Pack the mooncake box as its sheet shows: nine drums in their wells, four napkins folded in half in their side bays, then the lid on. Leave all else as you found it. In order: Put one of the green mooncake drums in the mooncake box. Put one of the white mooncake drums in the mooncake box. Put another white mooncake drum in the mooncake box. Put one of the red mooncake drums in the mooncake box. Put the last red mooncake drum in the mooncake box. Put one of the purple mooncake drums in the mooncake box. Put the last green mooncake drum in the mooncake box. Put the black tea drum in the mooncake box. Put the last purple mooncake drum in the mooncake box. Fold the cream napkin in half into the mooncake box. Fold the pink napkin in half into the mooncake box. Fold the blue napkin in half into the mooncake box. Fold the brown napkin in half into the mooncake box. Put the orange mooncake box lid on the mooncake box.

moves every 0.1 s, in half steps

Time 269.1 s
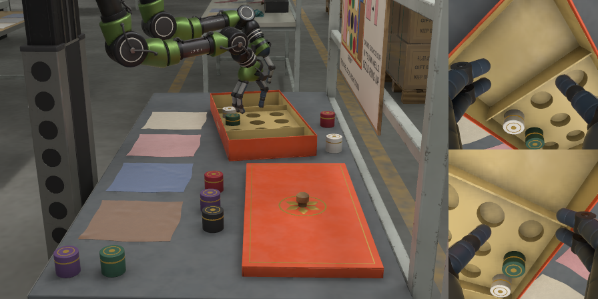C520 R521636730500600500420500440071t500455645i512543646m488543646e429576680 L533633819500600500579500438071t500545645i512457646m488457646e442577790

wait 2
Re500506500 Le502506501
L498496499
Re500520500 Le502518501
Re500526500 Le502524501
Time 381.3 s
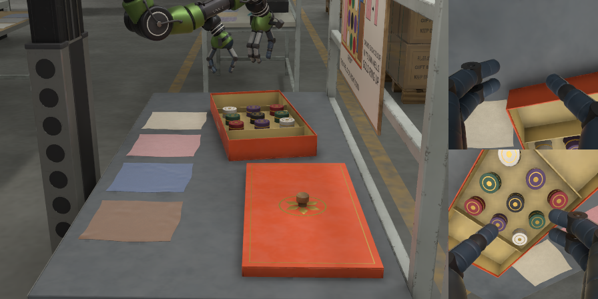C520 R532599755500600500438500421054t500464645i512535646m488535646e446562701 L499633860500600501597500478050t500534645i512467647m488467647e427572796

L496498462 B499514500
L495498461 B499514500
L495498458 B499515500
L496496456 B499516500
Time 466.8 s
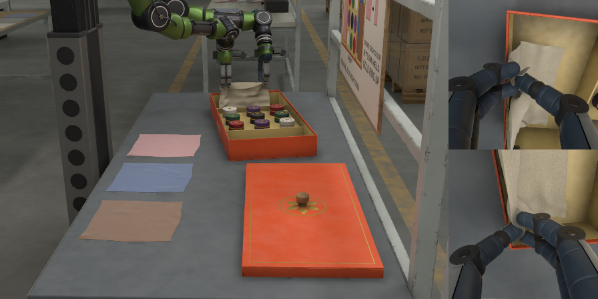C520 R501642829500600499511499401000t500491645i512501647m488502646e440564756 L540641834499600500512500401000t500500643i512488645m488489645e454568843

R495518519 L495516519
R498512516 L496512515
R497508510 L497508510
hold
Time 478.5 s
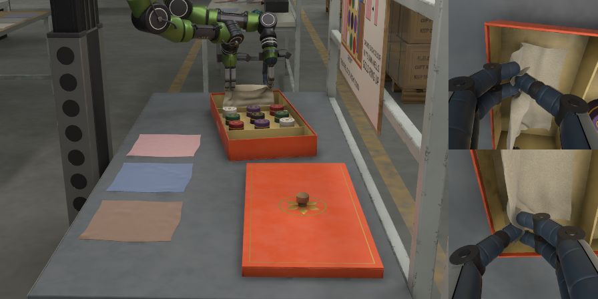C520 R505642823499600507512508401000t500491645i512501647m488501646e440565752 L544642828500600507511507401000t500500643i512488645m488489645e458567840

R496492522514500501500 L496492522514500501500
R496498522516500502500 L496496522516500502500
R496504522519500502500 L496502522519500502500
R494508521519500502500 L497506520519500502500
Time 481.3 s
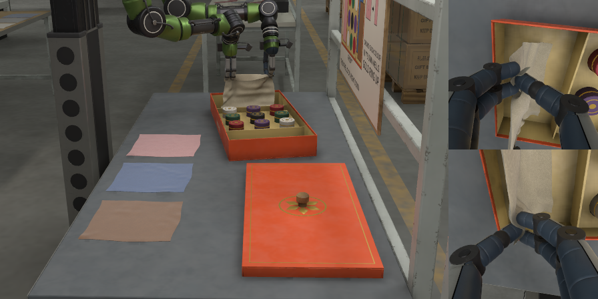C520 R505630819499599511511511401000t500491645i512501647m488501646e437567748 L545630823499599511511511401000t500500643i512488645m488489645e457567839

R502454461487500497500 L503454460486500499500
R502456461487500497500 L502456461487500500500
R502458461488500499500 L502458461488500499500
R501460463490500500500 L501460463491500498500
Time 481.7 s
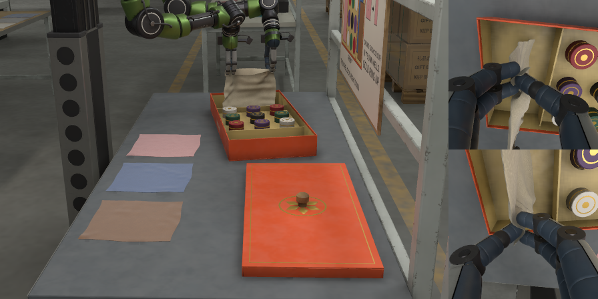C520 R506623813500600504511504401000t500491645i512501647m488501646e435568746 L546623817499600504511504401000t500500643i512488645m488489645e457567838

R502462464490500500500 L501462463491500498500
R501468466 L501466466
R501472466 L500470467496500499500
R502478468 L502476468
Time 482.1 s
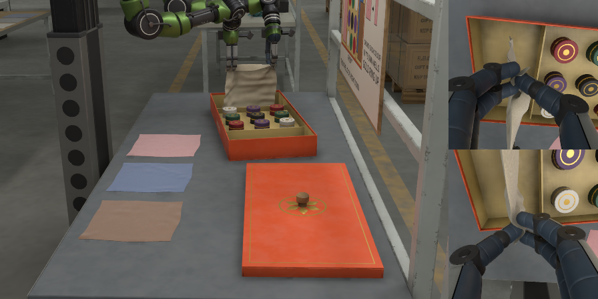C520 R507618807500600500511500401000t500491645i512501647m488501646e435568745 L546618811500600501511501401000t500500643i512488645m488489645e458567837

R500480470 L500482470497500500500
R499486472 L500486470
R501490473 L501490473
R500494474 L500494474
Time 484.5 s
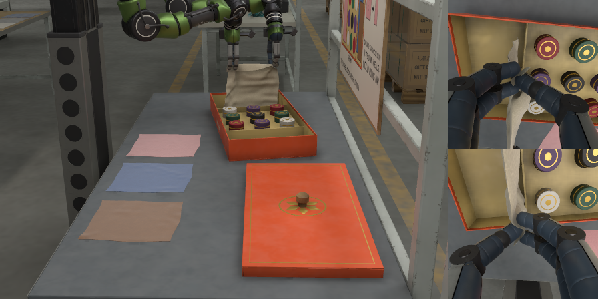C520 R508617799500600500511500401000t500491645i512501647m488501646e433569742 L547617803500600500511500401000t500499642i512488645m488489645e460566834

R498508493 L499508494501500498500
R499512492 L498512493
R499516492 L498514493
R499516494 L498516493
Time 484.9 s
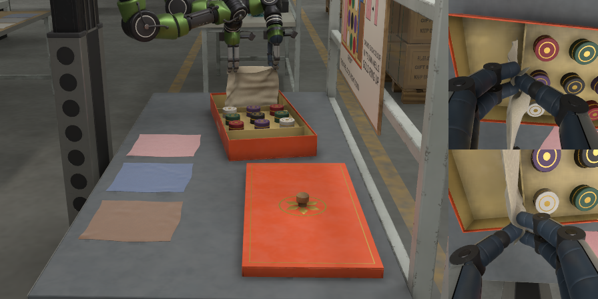C520 R508619798500600500511500401000t500491645i512501647m488501646e432569741 L547619802500600500511500401000t500499642i512488645m488489645e459566834

R498516499 L498516496
R498516503 L499516502
R497516508 L497514508
R497514510 L496512512
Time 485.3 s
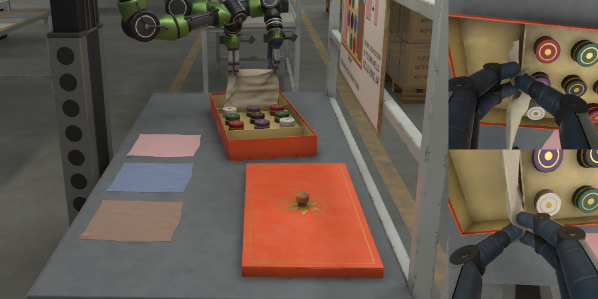C520 R508622798500600500511500401000t500491645i512501647m488501646e432569741 L547622802500600500511500401000t500499642i512488645m488489645e459566834

R496512515 L496512515
R495512516 L497512518
R495512519502502501500 L495512519
R495512519 L494512521
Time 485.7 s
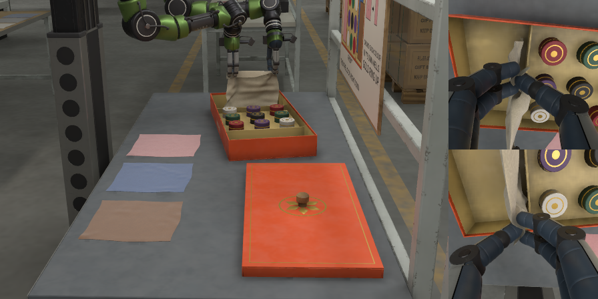C520 R507624801500600500511500401000t500491645i512501647m488501646e433569742 L547624805500600500511500401000t500499642i512488645m488489645e459566835

R496514522504500501500 L494514521503500500500
R496516522506500499500 L496516522506500499500
R496518522507500500500 L496518522507500500500
R494520524508500499500 L494520524509500502500
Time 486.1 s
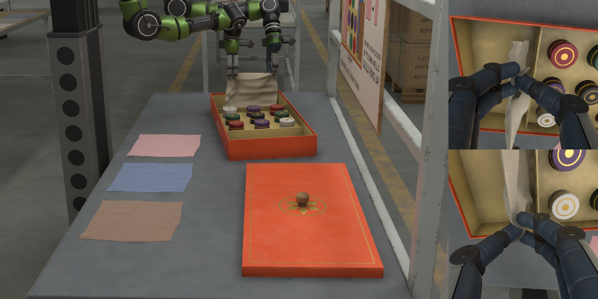C520 R507627805499600503510503401000t500491645i512501647m488501646e434569743 L546627809500600503511503401000t500500643i512488645m488489645e458566836

R494522524510500500500 L494522524510500500500
R494524524510500500500 L494524524510500500500
R494524524512500501500 L494524524512500501500
R496524525512500501500 L496524525512500501500
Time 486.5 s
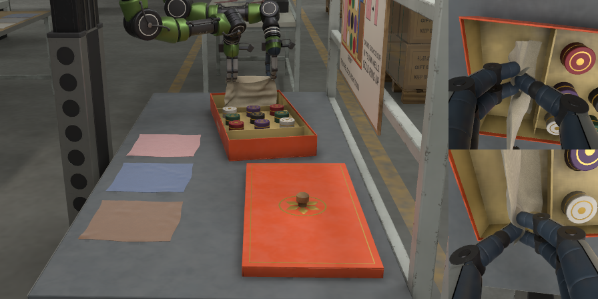C520 R506631809499600508510508401000t500491645i512501647m488501646e434568744 L546631813499600508511508401000t500500643i512488645m488489645e458566836

R496524525512500501500 L496522525512500501500
R496524525512500501500 L496524525512500501500
R494524524512500501500 L494522524512500501500
R494524524513500500500 L494524524513500500500
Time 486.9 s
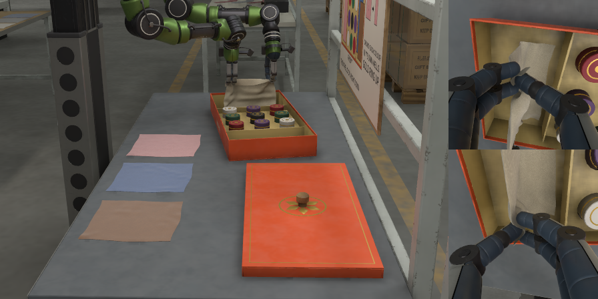C520 R506635813498599514510514402000t500491645i512501647m488501646e435568745 L545635817498599515511515402000t500500643i512488645m488489645e459566836

R494524524513500500500 L494524524514500501500
R494524524514500501500 L494524524514500501500
R496524522514500501500 L494522524514500501500
R496524522514500501500 L494524524514500501500
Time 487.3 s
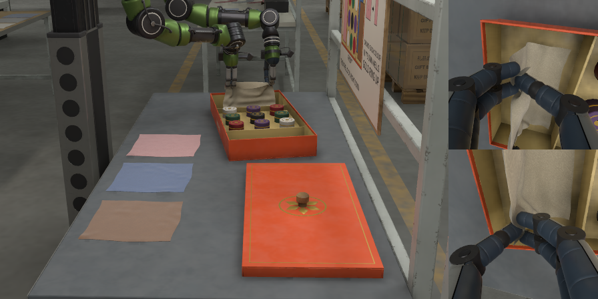C520 R506639817497598522510522403000t500491645i512501647m488501646e436568745 L545639822498597522511522403000t500500643i512488645m488489645e459566836

R494524524514500501500 L496524525514500501500
R494524524514500501500 L496524525514500501500
R494524524514500501500 L496522522514500501500i500516493
R496522522514500501500 L496522522514500501500
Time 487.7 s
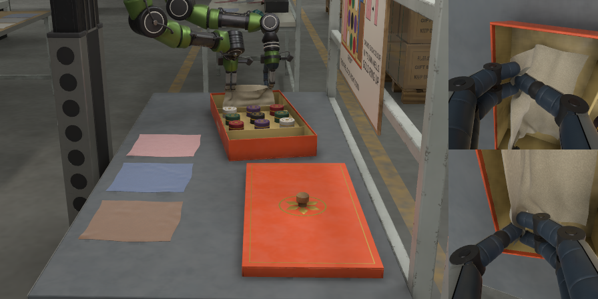C520 R505643822497596529510529405000t500491645i512501647m488501646e438567746 L544643826497595530511530405000t500500643i512488645m488489645e460566836

R497522520514502501500 L496522522514500501500
R495520519514502501500 L495520519512500501500
R497520518513500500500 L495518519512500501500
R497518518512500501500 L495518516512500501500
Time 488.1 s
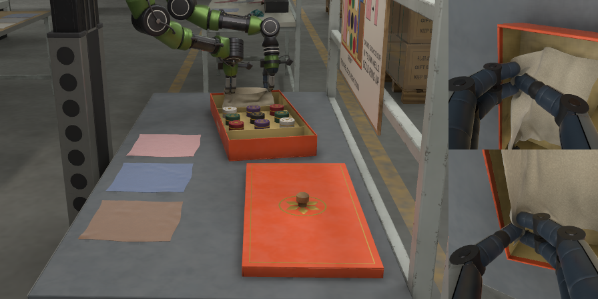C520 R505647825496593536510536407000t500491645i512501647m488501646e440566748 L544646829496593536510536407000t500500643i512488645m488489645e461565836

R496516515510500500500 L496516515512500501500
R496514512510500500500 L496514512510500500500
R495510509507500500500 L497510510508500499500
R497506508507500500500 L497506508506500499500
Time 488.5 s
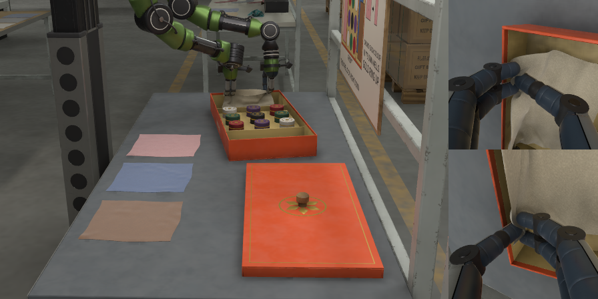C520 R505649827496591541509541409000t500491645i512501647m488501646e442565749 L544649832496591541510541409000t500500643i512488645m488489645e462565835

R498504506 L496504505
hold
hold
hold
L498498499
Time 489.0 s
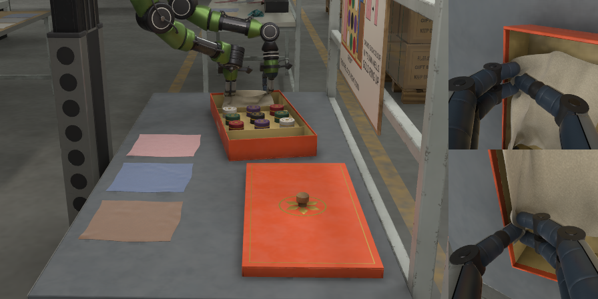C520 R505649828496591542509542410000t500491645i512501647m488501646e444564750 L544649832496591542510542410000t500500643i512488645m488489645e462565835

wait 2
R497500498
R498500496 L498500496
R496504495 L498502496502500501500
R498506493 L499506494
R499508492 L499508492
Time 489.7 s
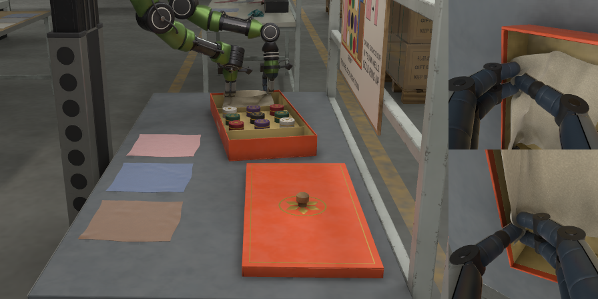C520 R504650828495591542509542410000t500491645i512501647m488501646e444564750 L544650832495591542510542410000t500500643i512488645m488489645e463564835

R500510490 L499510492
R499512489 L499512489
R497514488 L499514489
R499514489 L499516489
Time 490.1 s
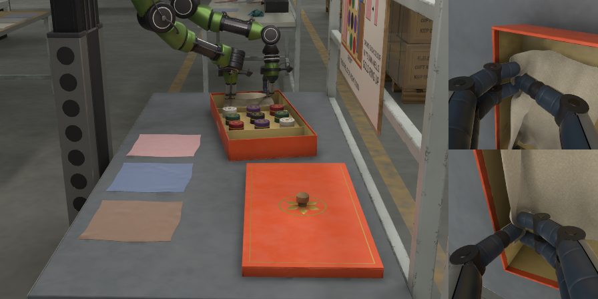C520 R505652826495591542509542410000t500491645i512501647m488501646e445564750 L544652830495590542510543410000t500500643i512488645m488489645e464564834

R499514489 L499516489
R499514489 L500516490
R499514489498498499500 L499514489
R499516489 L499514489498500499500
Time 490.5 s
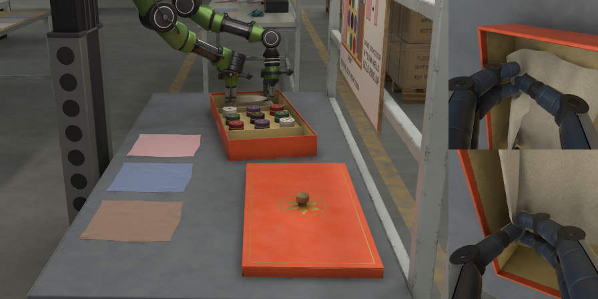C520 R505655825495591542510542410000t500491645i512501647m488501646e446563750 L544655829495590542510543410000t500500643i512488645m488489645e466563833

R499514489496500499500 L497514490497500500500
R499514489496500499500 L499512492496500499500
R500510490493500500500 L499510492493500500500
R499508492 L499508492
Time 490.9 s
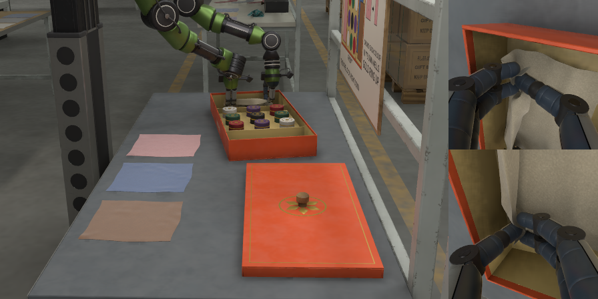C520 R505657823496592540510540409000t500491645i512501647m488501646e448563751 L544657827495591540510541409000t500500643i512488645m488489645e467562833

R499506492494500501500 L499506492496500499500
R498504493496500499500 L498504493496500499500
R499502494 L499502494
hold
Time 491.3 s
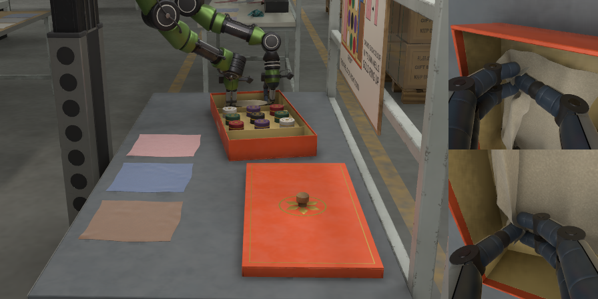C520 R505659822496593537510538408000t500491645i512501647m488501646e448562751 L544659826495592538510538408000t500500643i512488645m488489645e468562833

hold
hold
R497498498498500499500 L497498498498500499500
R498498496496500499500 L498498496496500499500
R498500493493500500500 L498498493493500500500
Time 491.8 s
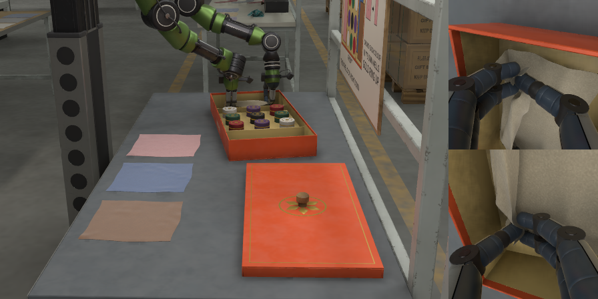C520 R505659822496593536510537408000t500491645i512501647m488501646e447563751 L544659826496593537511537408000t500500643i512488645m488489645e468562833

R499500492488500499500 L499498492488502499500
R499500489484500498500 L499500489484502498500
R499500484480500497500 L498500486480500497500
R499500482477500497500 L499500482477500497500
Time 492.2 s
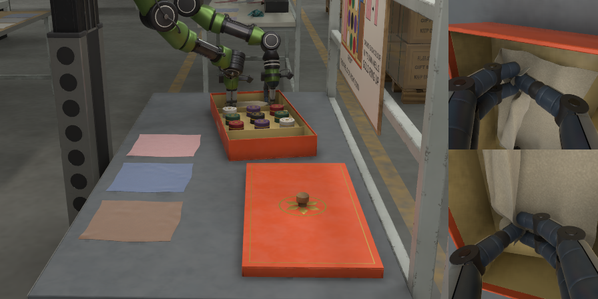C520 R505659820497596529511529405000t500491645i512501647m488501646e446563751 L545659824497596529510530405000t500500643i512488645m488489645e467562835

R499500482474502498500 L499500482474500498500
R499500482474502498500 L499500482474500498500
R502500481475500496500 L499502482474500498500
R500502480477500497500 L499502482475500496500
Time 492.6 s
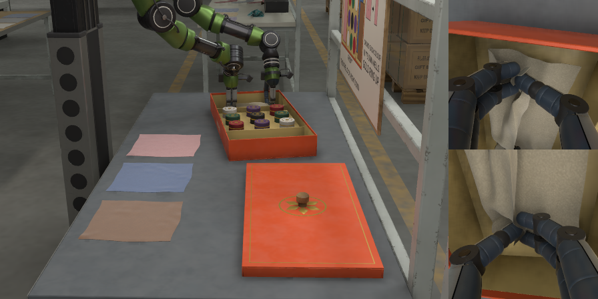C520 R506659817498599515510515402000t500491645i512501647m488501646e445564751 L545659821498599516511516402000t500499642i512488645m488489645e467563836

R501502483477500497500 L500502480477500497500
R499502482477500497500 L499502482477500497500
R499502482477500497500 L499500482478500499500
R499502482480500497500 L499500482480500497500
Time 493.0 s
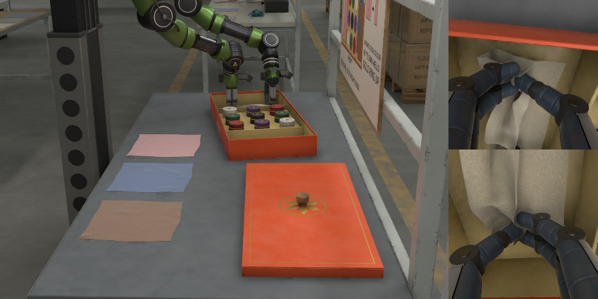C520 R506660813499600503511503401000t500491645i512501647m488501646e444563753 L545660818499600503511503401000t500499642i512488645m488489645e467562838

R499500484480500497500 L501500483480500497500
R501500486484500498500 L501500486482500497500
R500500487486500499500 L499500489486500499500t500482489
R499500489488500499500 L499500492488500499500
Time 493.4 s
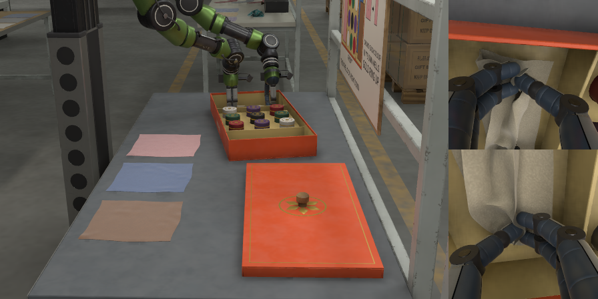C520 R506660811501600493511493401000t500491645i512501647m488501646e445563754 L546660815501600493511493401000t500499642i512488645m488489645e469562839

L498500493
hold
hold
hold
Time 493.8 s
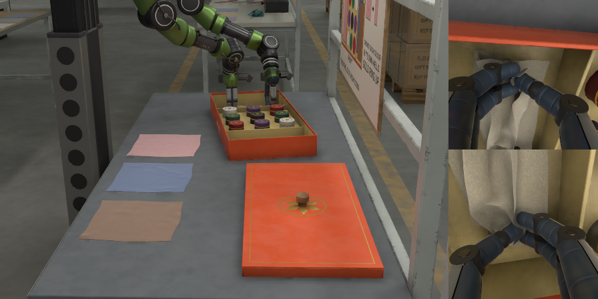C520 R506661810501599490511490401000t500491645i512501647m488501646e445563754 L546661815501599490511490401000t500499642i512488645m488489645e469562839

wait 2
Lt500483489
Rt500520490i500486492m500488493 Lt500489493i500513495m500512496
Rt500508497i500499498m500499498 Lt500502500i500507499m500506499
Rt500499500i500507500m500507500 Lt500510503i500503501m500502501
Rt500498500i500508500m500508500 Lt500511503i500502501m500501501
Ri500507500m500508501 Lt500511503m500501501
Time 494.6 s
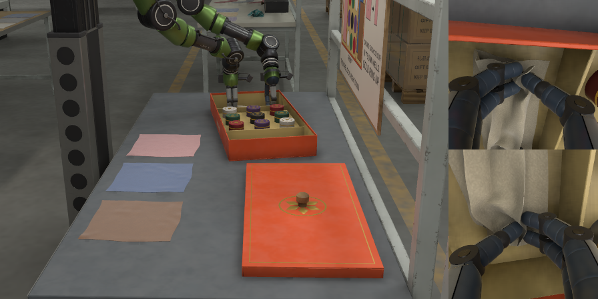C520 R506661810501599490511490401000t500490645i512508646m488508646e445563754 L546661815501599490511490401001t500508645i512491646m488490646e469562839

Rm500505501 Lt500505502
Ri500501500m500501500 Lt500501500
Rt500498500i500502500m500501500 Lt500501500i500498500m500498500
R498498499i500501500
Rt500497500i500503500m500503500 L498496499t500503500i500496500m500496500
R498496499
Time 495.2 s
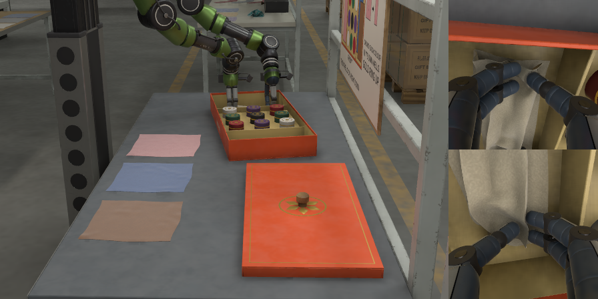C520 R506661810501599490511490401007t500487645i512512647m488511647e445563754 L546661814501599490511490401007t500513646i512489646m488489647e469562839

Rt500496500i500504500m500504500 Lt500503500i500496500m500496500
R498496499 L496494499t500503500
R498494499t500496500i500504500m500504500 Lt500504500i500497500m500497500
R498492499t500497500i500503500 L496490499501500498500t500504500i500496500m500497500
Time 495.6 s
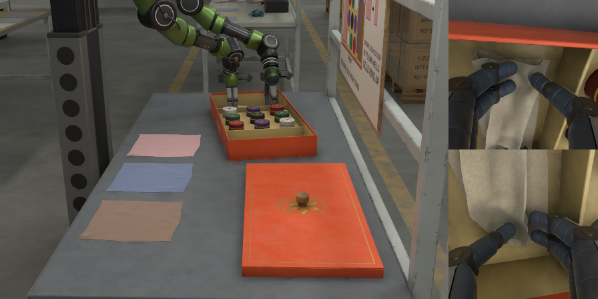C520 R506660810501599490511490401015t500483645i512515647m488515646e445563754 L545660815501599490511489401015t500516646i512485646m488485647e469562839

R498488499503500500500t500496500i500504500m500504500 L498486499m500497500
R498484499t500496500i500504500m500504500 L498482499503500500500t500504500i500495500m500495500
R497480498504500501500t500496500i500504500m500504500 L498478499504500501500
R497474498504500501500t500496500i500505500m500505500 L497476498507500500500t500505500i500495500m500495500
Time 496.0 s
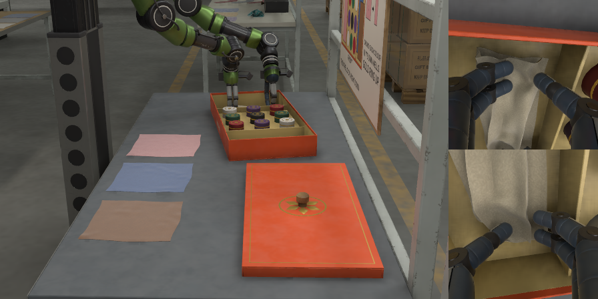C520 R506658810501600491511491401023t500479645i512520647m488519646e443564753 L546658815501600491511491401023t500521646i512480646m488480647e467563839

R498472496507500500500t500496500m500504500 L498472496i500497500
R499468494507500500500t500496500i500505500m500505500 L498468493507500500500t500505500i500495500m500495500
R499466492507500500500t500496500m500504500 L499464492507500500500i500497500
R500462490507500500500t500496500i500504500m500504500 L497462490507500500500t500504500i500496500m500496500
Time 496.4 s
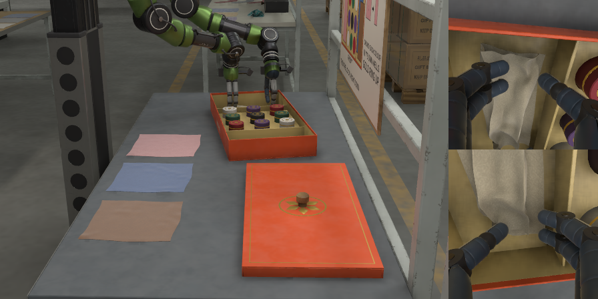C520 R506653810501600495511495401033t500474645i512525647m488525647e441565751 L546653814501600495511494401033t500526646i512476647m488476647e464564838

R499462489507500500500t500496500i500504500m500504500 L499460489507500500500i500497500m500497500
R497464490507500500500 L500462490507500500500t500503500i500496500m500497500
R497468490t500498500 L500466490507500500500m500497500
R499474492504500501500 L498476493
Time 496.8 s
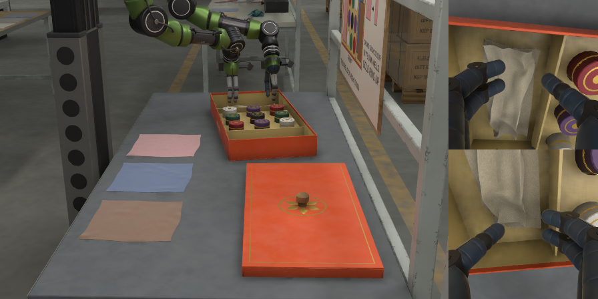C520 R507648809500600498511498401040t500471645i512528647m488528647e438567748 L546648813500600498511498401040t500529646i512472647m488472647e461565837

R499482494m500501500 L498482496
hold
hold
hold
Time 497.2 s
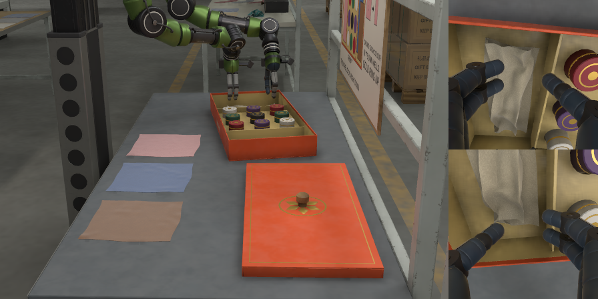C520 R507646808500600500511500401041t500470645i512529647m488529647e437567747 L546646812500600500511499401041t500529646i512471647m488471647e461565837

hold
R496502502t500501500i500499500m500499500 L497500500t500499500i500501500m500501500
R495504506t500504500i500496500m500496500 L495504504t500496500i500504500m500505500
R493510512t500504499i500497499m500497499 L493512510t500493498i500504499m500505499
R491516518t500510497i500492498m500492498 L491518515502500501500t500496500i500503500m500503500
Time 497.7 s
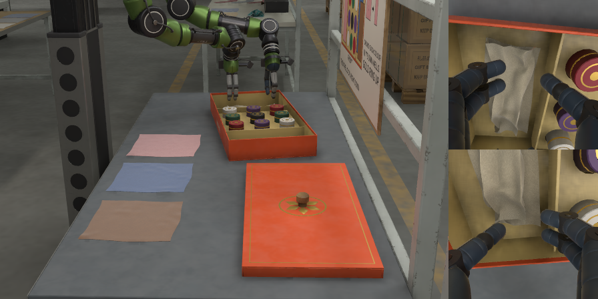C520 R506646809500600500511500401036t500473645i512526647m488527646e438567747 L545646813500600500511500401035t500526646i512474647m488474647e460566837

R489522524t500505500i500495500m500495500 L491522521t500495500i500505500m500505500
R489524527 L490522523t500496500
R489526527t500501502i500497501m500498501 L489524521t500495500i500505500m500505500
R489526524503500500500t500503501i500496501m500496501 L491526518t500496500i500505500m500505500
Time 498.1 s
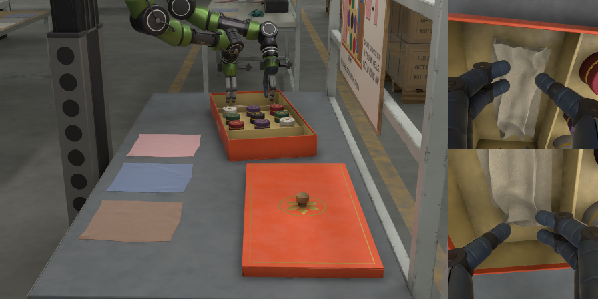C520 R505650813500600499511499401026t500478645i512521646m488522646e439566750 L544650817500600500511500401026t500521645i512478646m488479647e461566838

R489526517t500504500i500496500m500496500 L492526514i500505500m500504500
R493526510t500504499i500497499m500497499 L495526509t500494498i500504499m500505499
R496528505t500511496i500492497m500492497 L495528504t500499500i500502500m500502500
R499528502t500502499i500498499m500498499 L497528500
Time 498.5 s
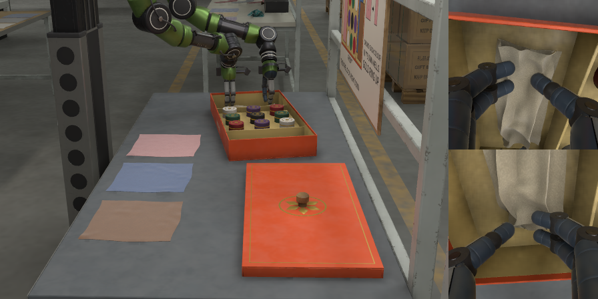C520 R504655816500600500511500401016t500483644i512516646m488517646e441565752 L543655819500600500511500401016t500516645i512483646m488483646e462565839

R497528500t500505498i500495499m500496499 L498528499
R497528498t500504498i500496499m500496499 L498526499t500502500m500499500
R497526498t500503500i500498500m500497500 L498526499t500501500
R498522499t500496502i500504501m500503501 L496524499t500503500i500498500m500497500
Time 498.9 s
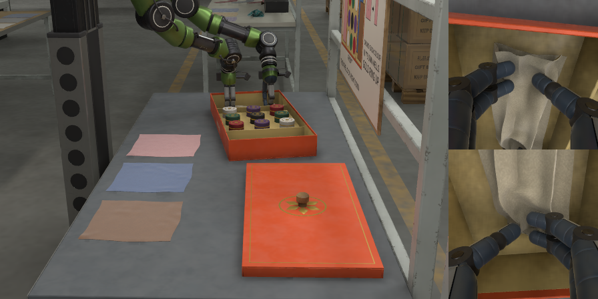C520 R504660816500600500511500401005t500489642i512512645m488512644e443563754 L543660819500600500511500401019t500518645i512483646m488483647e465564839

R498516499t500491503i500508502m500507502 L498516499
R498510499t500490503i500508502m500508502 L498510499t500504500i500495500m500496500
R497506498t500492501i500507501m500507501 Lt500503500
L497500498
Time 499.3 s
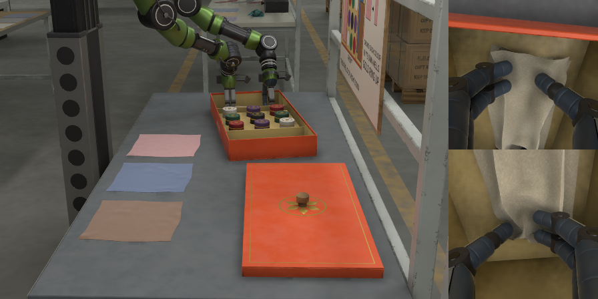C520 R504662816500600500511500401023t500479646i512519647m488520646e445563755 L544662819500600500511500401026t500522645i512479646m488479647e467563839

Rt500497500
Rt500496500i500504500m500504500 L497498498t500503500i500497500m500496500
Rm500503500 Lt500503500
hold
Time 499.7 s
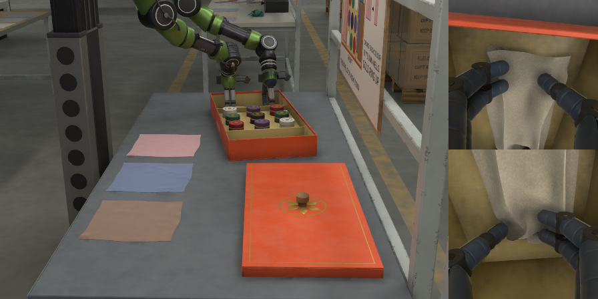C520 R504662816500600500511500401032t500475646i512524647m488524647e445563755 L543662818500600500511500401032t500525645i512476647m488476646e467563838

hold
Rt500497500i500503500m500503500 Lt500503500i500497500m500497500
R500498497
L498498496
hold
Rt500497500i500503500m500503500 Lt500503500i500497500m500496500
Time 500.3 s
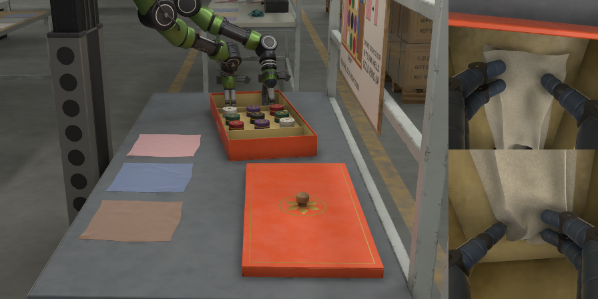C520 R504662816500600500511501401038t500472646i512527647m488527647e445563755 L543662818500600500511500401038t500528645i512473647m488473646e467563838

R497498498 Lm500497500
Rt500498500
hold
Rt500497500i500503500m500503500 Lt500503500i500497500m500497500
hold
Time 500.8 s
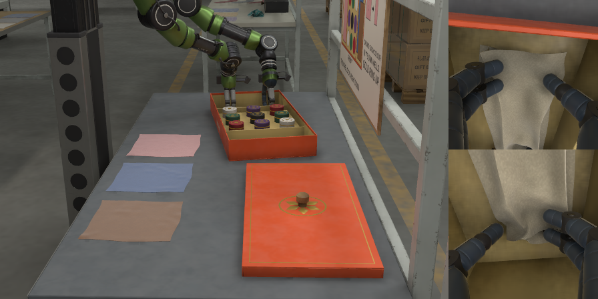C520 R504662815500600501511501401044t500469646i512530647m488530647e445563755 L543662818500600500511500401044t500531645i512470647m488471646e467563838

Lm500497500
hold
Rt500497500i500503500m500503500 Lt500503500i500497500m500496500
Lm500497500
R498498496
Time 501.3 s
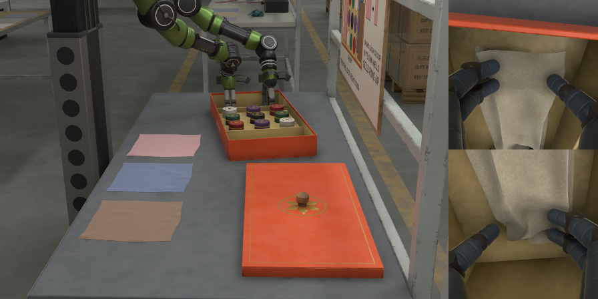C520 R504662815500600500511500401052t500465646i512534647m488534647e445563755 L543662818500600500511500401052t500535645i512466647m488466646e467563838

hold
Rt500497500i500503500m500503500 Lt500503500i500497500m500497500
L498498496i500497500
Rt500498500
